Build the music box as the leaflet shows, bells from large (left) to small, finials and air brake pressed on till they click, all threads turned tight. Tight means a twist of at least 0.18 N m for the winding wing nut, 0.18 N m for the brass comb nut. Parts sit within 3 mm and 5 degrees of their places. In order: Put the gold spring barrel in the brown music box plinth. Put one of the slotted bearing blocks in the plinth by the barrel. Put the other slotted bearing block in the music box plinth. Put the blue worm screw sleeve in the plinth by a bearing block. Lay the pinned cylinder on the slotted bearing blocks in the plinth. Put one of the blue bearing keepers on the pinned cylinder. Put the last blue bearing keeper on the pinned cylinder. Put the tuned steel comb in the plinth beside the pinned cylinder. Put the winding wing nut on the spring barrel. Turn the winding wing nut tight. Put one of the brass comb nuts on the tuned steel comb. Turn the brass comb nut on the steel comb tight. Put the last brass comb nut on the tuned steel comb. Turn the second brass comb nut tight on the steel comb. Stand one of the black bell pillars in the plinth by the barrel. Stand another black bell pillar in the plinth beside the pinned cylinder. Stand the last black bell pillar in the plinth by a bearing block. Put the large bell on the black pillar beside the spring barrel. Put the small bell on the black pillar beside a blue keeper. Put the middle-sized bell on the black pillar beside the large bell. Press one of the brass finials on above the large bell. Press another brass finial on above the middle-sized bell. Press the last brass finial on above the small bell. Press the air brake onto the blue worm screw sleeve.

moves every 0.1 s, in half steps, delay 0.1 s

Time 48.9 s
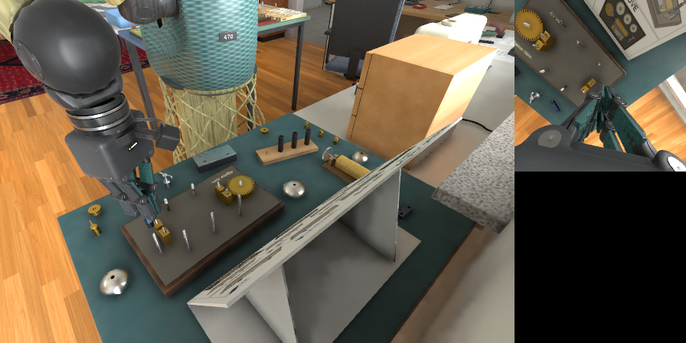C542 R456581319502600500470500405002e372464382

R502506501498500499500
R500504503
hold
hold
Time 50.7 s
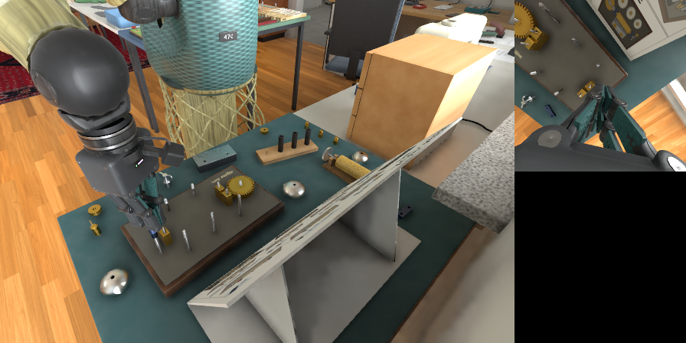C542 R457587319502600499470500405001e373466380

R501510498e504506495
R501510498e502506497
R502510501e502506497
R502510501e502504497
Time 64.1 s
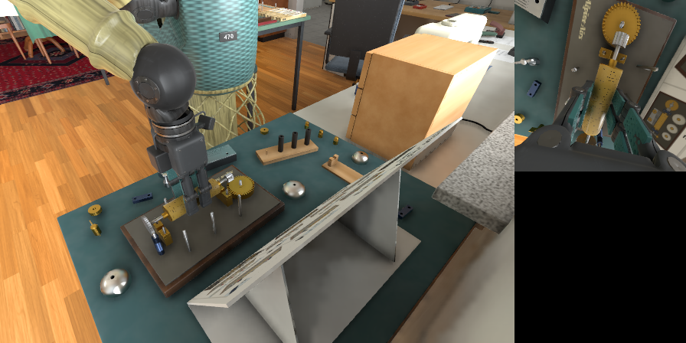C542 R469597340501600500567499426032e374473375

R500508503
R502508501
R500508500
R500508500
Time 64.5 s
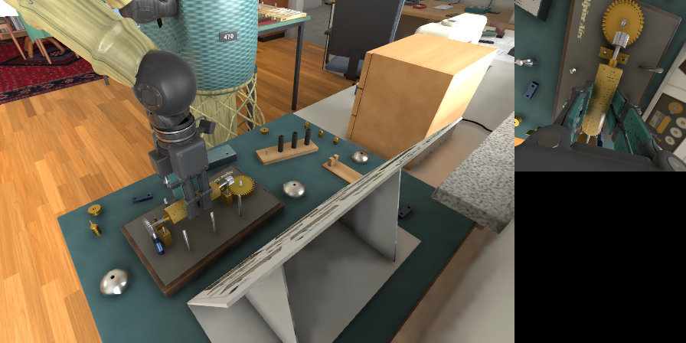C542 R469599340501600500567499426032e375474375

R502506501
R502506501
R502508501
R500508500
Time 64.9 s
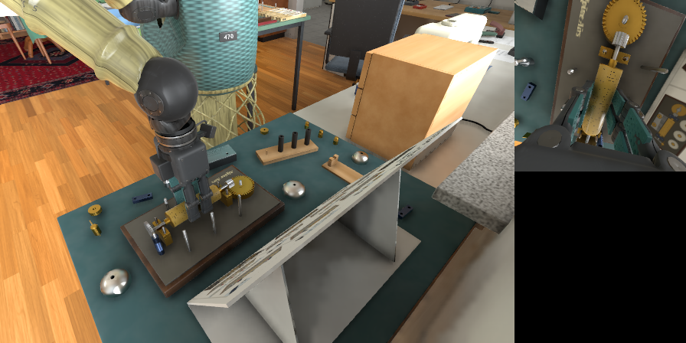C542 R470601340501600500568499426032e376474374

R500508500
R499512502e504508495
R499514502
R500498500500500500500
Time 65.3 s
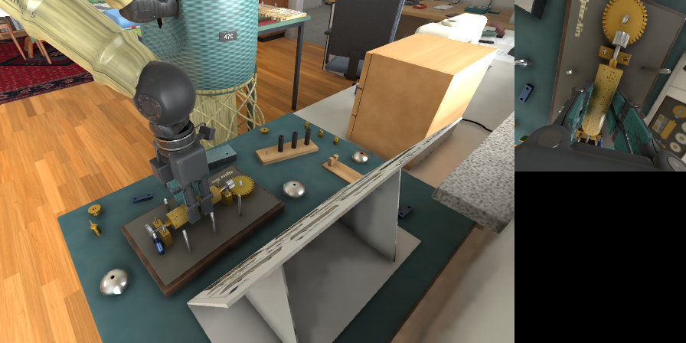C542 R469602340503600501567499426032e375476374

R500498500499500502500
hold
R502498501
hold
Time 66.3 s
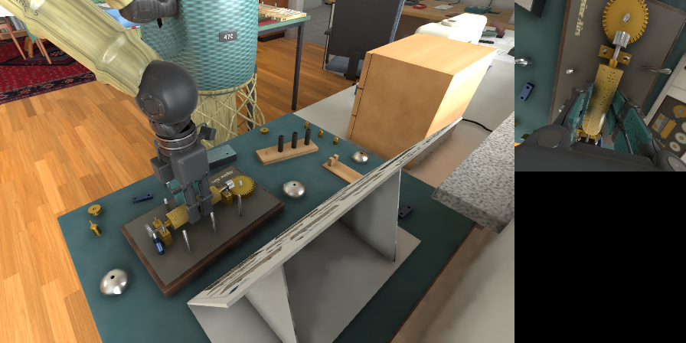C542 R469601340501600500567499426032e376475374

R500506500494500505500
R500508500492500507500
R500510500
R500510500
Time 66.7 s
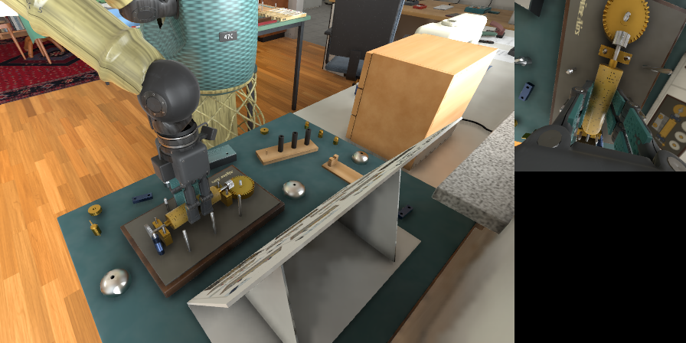C542 R469602340499600497568498426033e378473374

R498510499
R500498500499500502500
hold
hold
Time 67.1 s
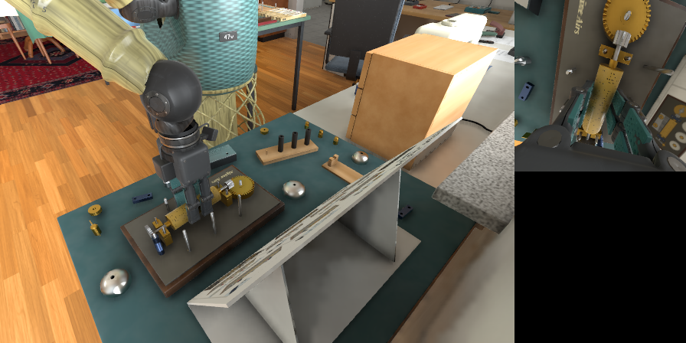C542 R469602340499600497567498426032e378473374

hold
hold
hold
R500498500499500502500
R497496500
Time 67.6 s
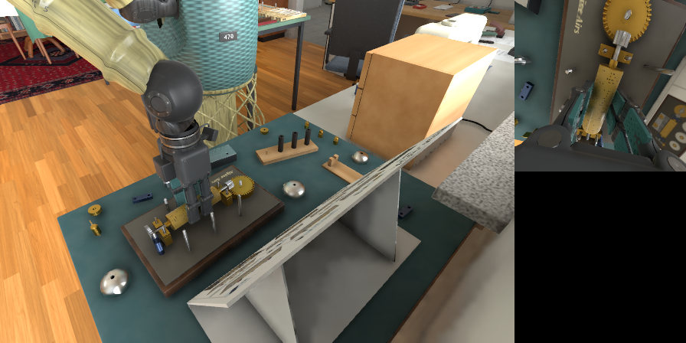C542 R469602340499600497568498426032e379473374

R497498500499500502500
R500500500498500503500
R500502500496500505500
R502502501495500506500
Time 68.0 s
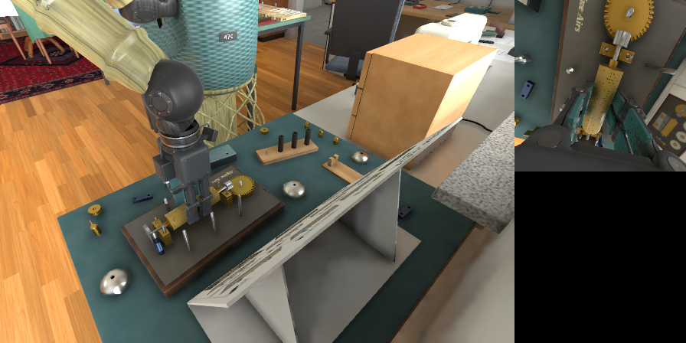C542 R469602340496600495568499426032e381471374

R502502501
R502502501
hold
hold
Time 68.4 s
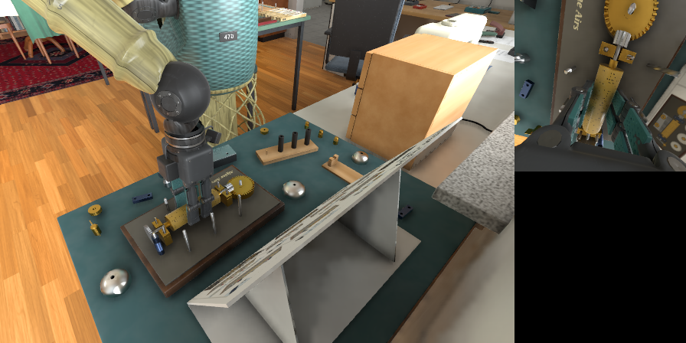C542 R469603340494600494568499426032e383471374

hold
R502502501499500502510
hold
hold
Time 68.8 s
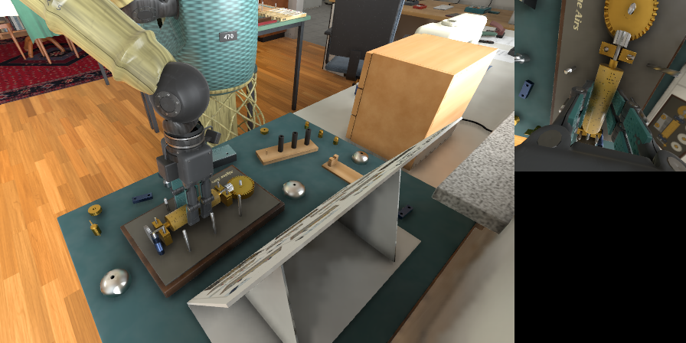C542 R469603340494600493568499426042e383471374

R499498502
R499494502
R500480500
R502466501500502500500
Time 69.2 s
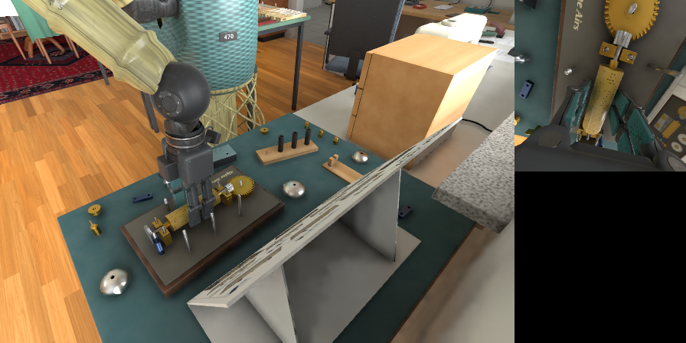C542 R469601340494600493568499426043e383470375

R496456505500508500500e478482516
R490454507498514499511e473482520
R483466512500524497500
R479480514500532497500
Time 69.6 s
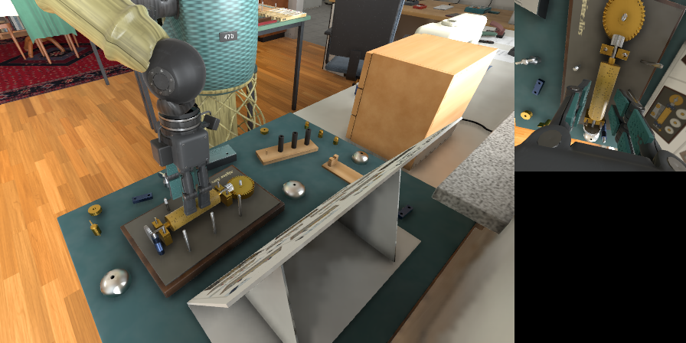C542 R467593341495600493561498421046e378466379

R476490515500536497500
R475494516501538498500e479490514
R475494516501538498500e480492513
R476496515500536497500e482490514
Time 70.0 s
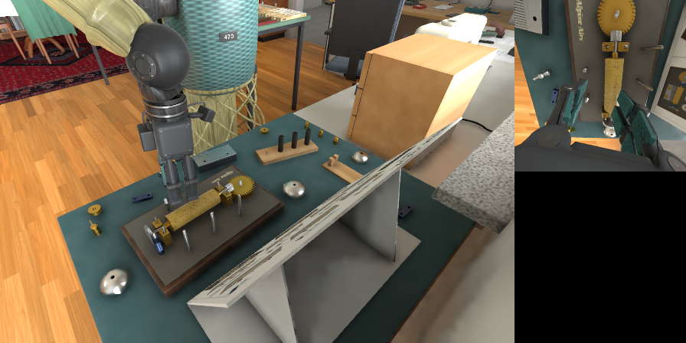C542 R462591344495600495537497407054e373463382

R476498515500536497500e484488515
R475498516501538498500e484490515
R475498516501538498500e484490515
R475500516500536497500e484488515
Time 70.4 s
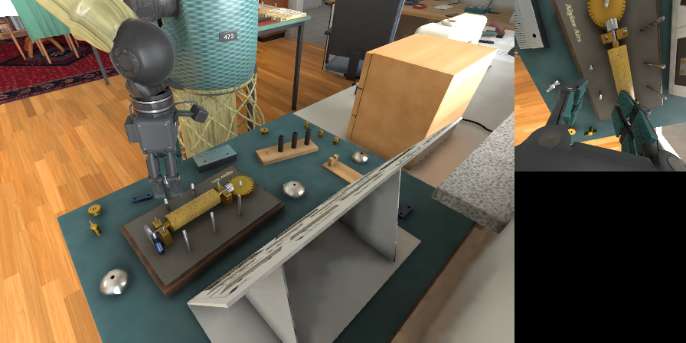C542 R457591347496600496509497400054e369460386

R477500518500536497500e486488515
R478498516500536500500e486490515
R475500516500536500500e486490515
R476500515501538498500
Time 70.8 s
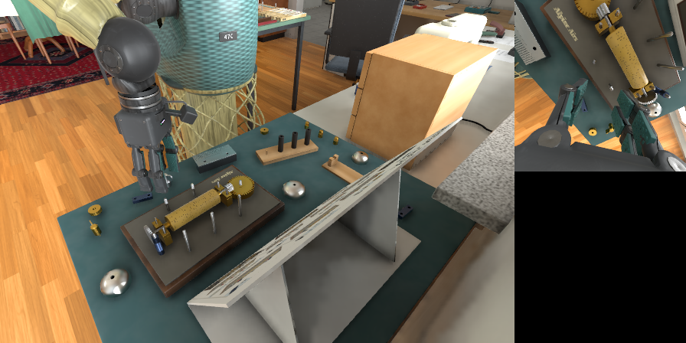C542 R451591351497600497478496403054e365458389

R475500516501538498500
R477498518501536498500
R475498516501536498500e484490518
R476500515501536498500e485490516
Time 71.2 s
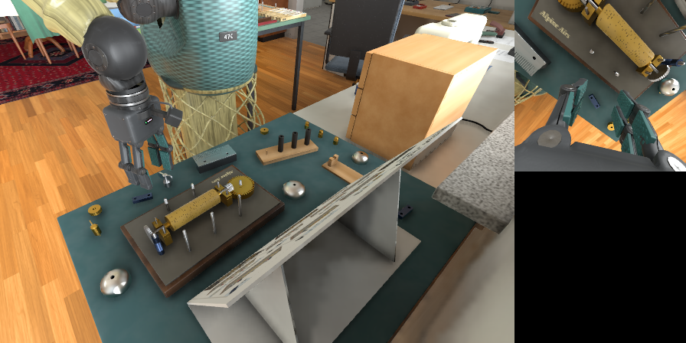C542 R445591355498600499450498413054e362455393

R476502515500536500500e490488517
R476502515500536500500
R477504518501536498500
R477508518501536498500
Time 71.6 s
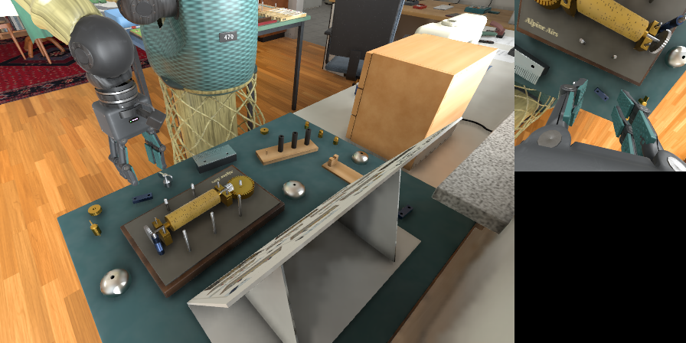C542 R440591358499600499431499428054e360452397

R475514516500538500500e498490509
R476520515502538501500e499492504
R476536515503536500500
R479550514501532498500
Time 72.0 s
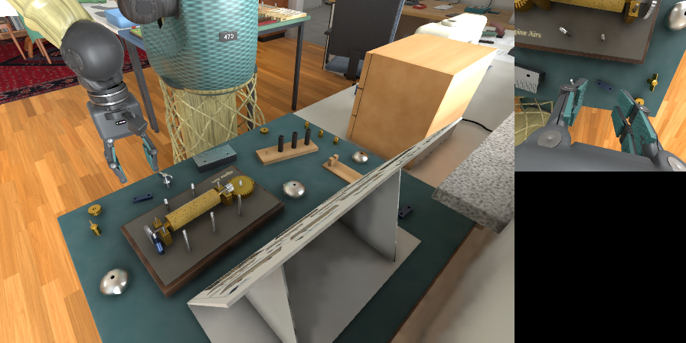C542 R434597362500600501411500454054e361451398

R486554509500522500500
R495548504e525514474
R499534502500502500500
R500518500
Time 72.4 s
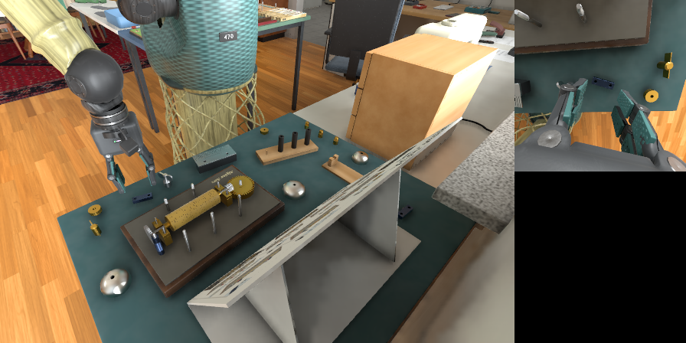C542 R432606363500600501407501463054e366453393

R500510500
R502504501
R502502501
hold
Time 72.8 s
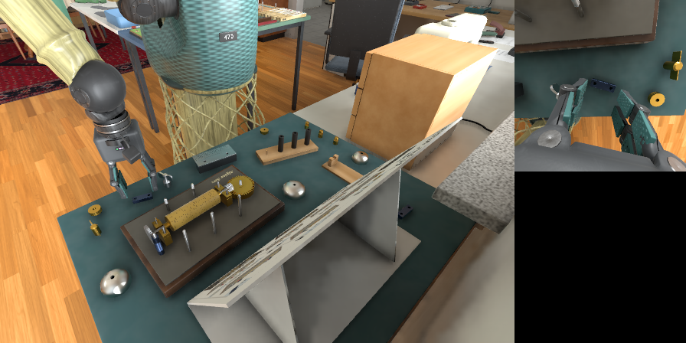C542 R432609363500600501407501463054e367454392

hold
hold
R501512498
R502524497497500500500
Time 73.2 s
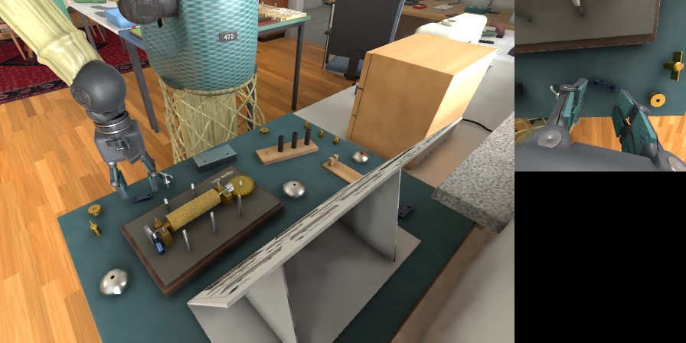C542 R432610363500600501407501463054e368454391

R502524497
R500514500
R499506502
hold
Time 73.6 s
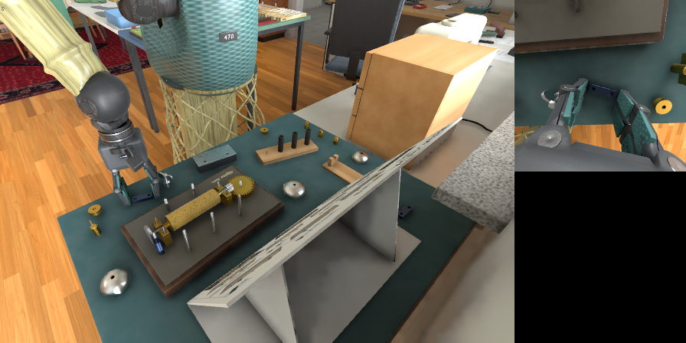C542 R432614362500600500407500463054e372455389

hold
R502498501500500500481
hold
hold
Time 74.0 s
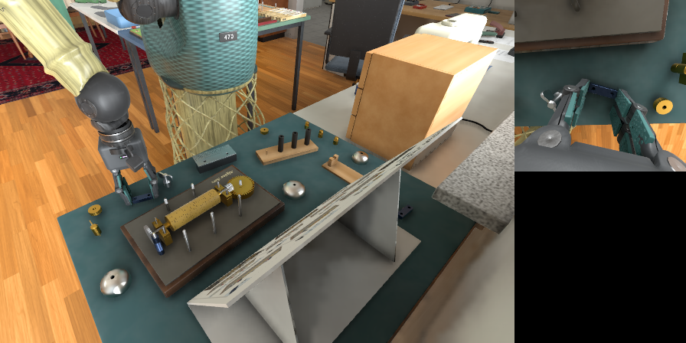C542 R432613363500600500407500463043e372455389

hold
hold
hold
R500478500e482494511
R503454500500502500500e470484527
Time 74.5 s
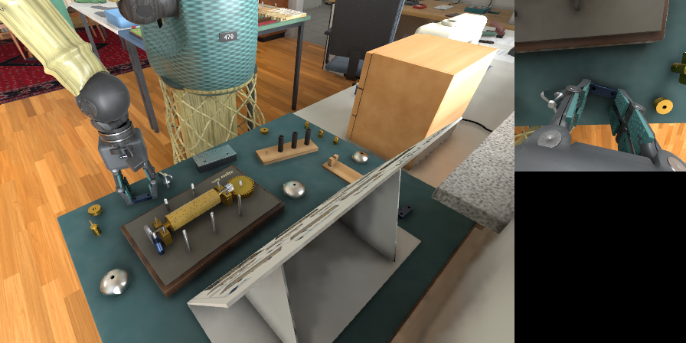C542 R432610362500600500407500463043e370454390

R506430495500508500500e467474540
R512416487500516500500e472468544
R522428477500526500500e492472531
R527450470502532501500
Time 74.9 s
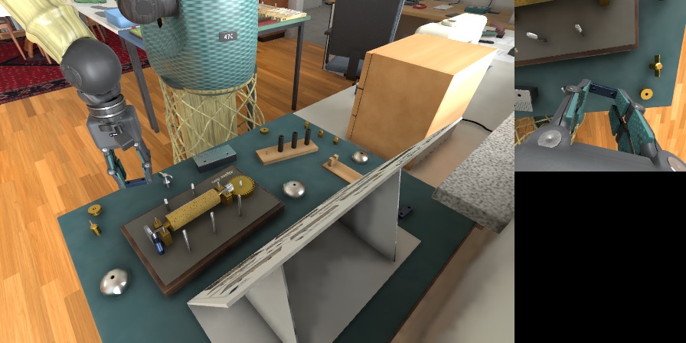C542 R435596359501600499403501474043e365448398

R530470467502534501500
R529480465500536500500
R527488468498536499500e536492489
R528490469498536499500e536494489
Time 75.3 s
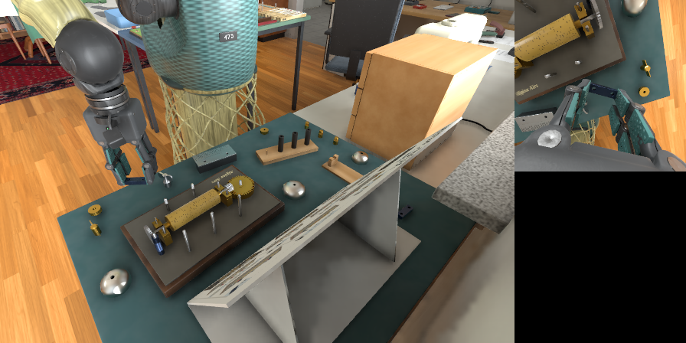C542 R441591352500600500400500501043e372445397

R528492469498536499500e540494490
R530494467500536500500
R528492466500536500500
R528494466498536499500
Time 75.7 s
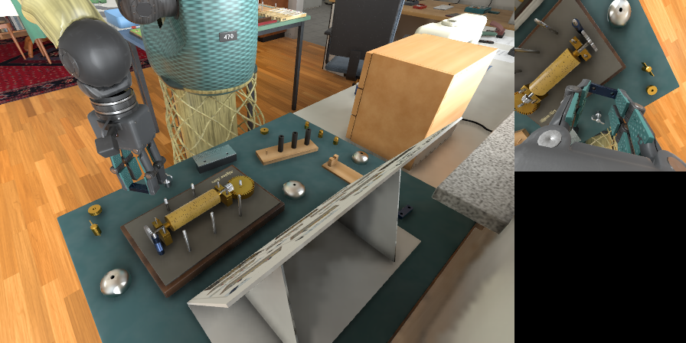C542 R448589344500600500405500532043e382444395

R528494469498536499500
R528494469498536499500e537500491
R530496467500536500500
R527498468500534500500
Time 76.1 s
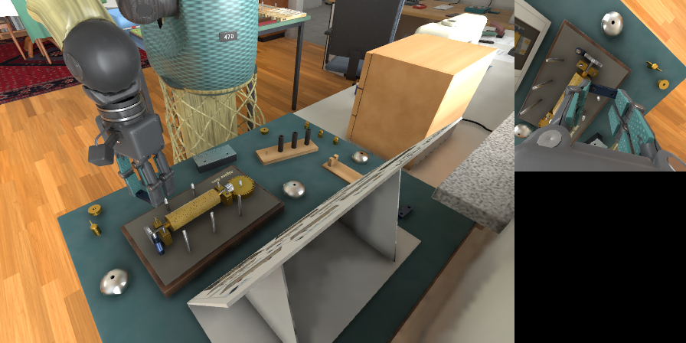C542 R453589337501600500416501555043e391443392

R527500468498534499500
R526504472498532499500
R517512480498522499500
R508520489500512500500
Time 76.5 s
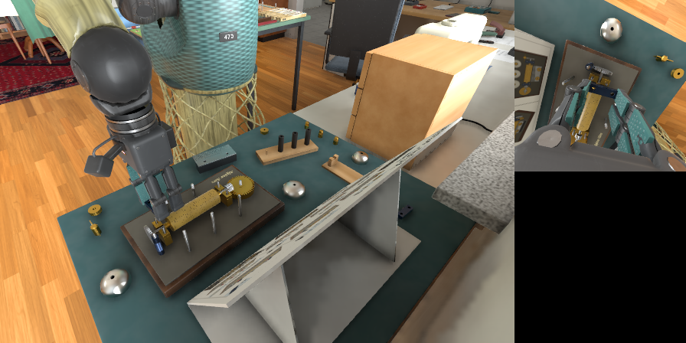C542 R458590331501600499431501572043e401444390

R502520497500506500500e507512488
R501514498
R502508501
R502504501
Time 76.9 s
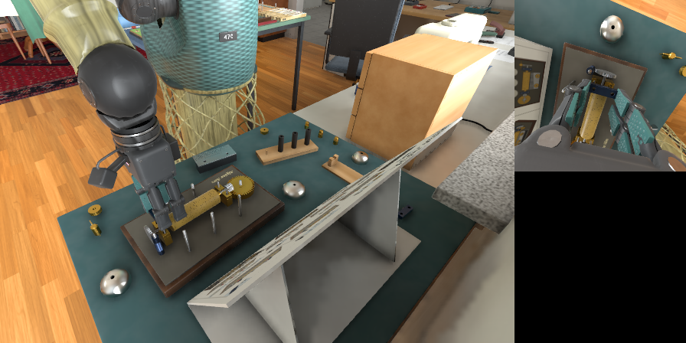C542 R459594330501600499432501574043e402446388

hold
hold
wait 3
R500500500
R498502499
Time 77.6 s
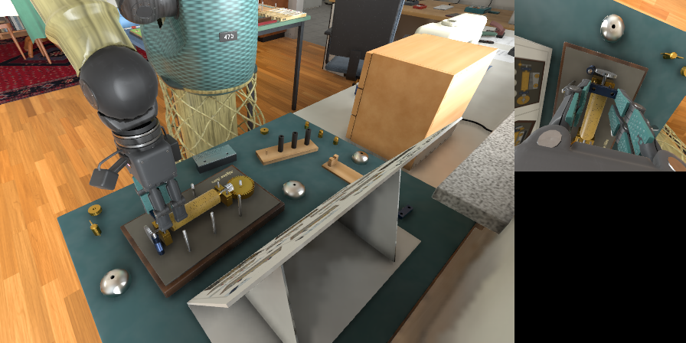C542 R459594330501600499432501574043e402446388

R498506499
R500508500
R500508500
R500508500
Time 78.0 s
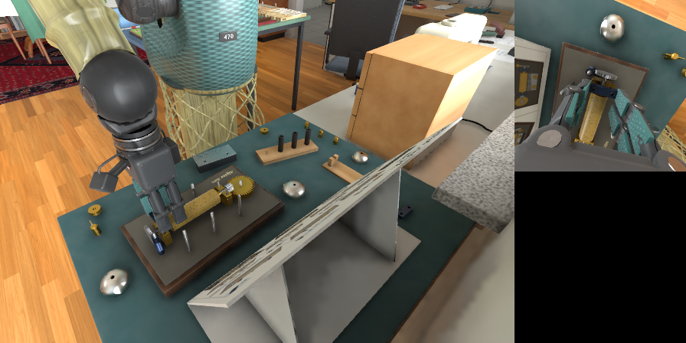C542 R459596330501600499432501574043e403447387

R500510500
R502510501
R502510501
R500508500
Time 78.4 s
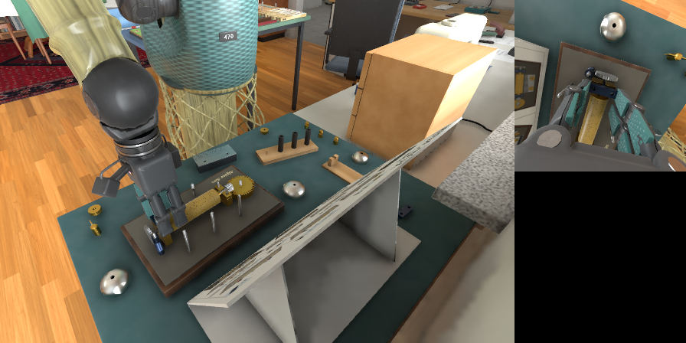C542 R459598330501600499432501574043e404448386

R500508500
R502508501
R502506501
hold
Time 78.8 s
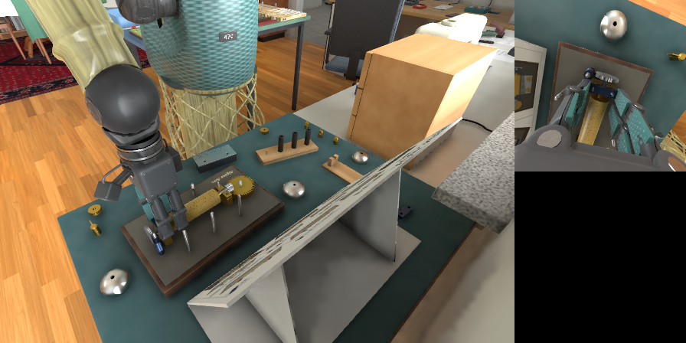C542 R459599330501600499432501574043e405448385

hold
R500500500500500500500
hold
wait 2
R502500501500500500510
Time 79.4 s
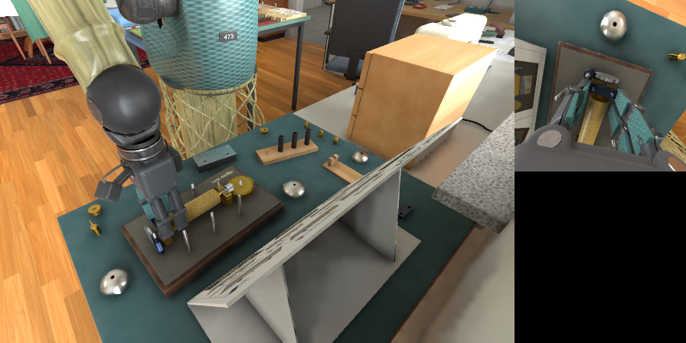C542 R458599330500600499432501574043e405448386

R502500501500500500509
hold
hold
R500492500
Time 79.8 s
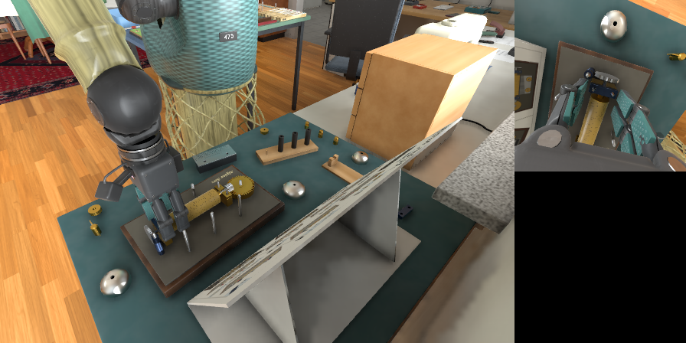C542 R459599330500600499432501574053e405448385

R500474500
R500448503
R500418503e463464535
R502398501500498500500
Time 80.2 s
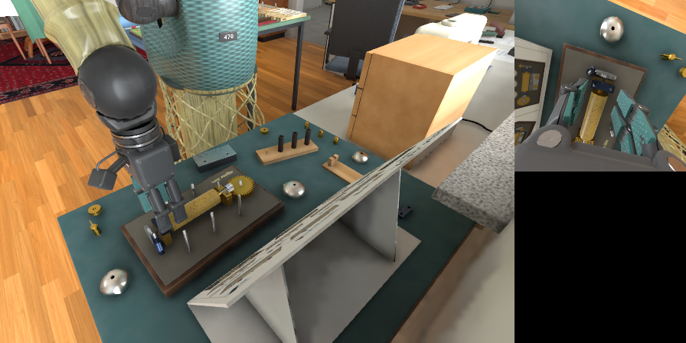C542 R459588330501600499432501574053e401443391

R504392501500494500500
R512402504498486499500e465468543
R524424508498474499500e467484527
R530450510498466499500
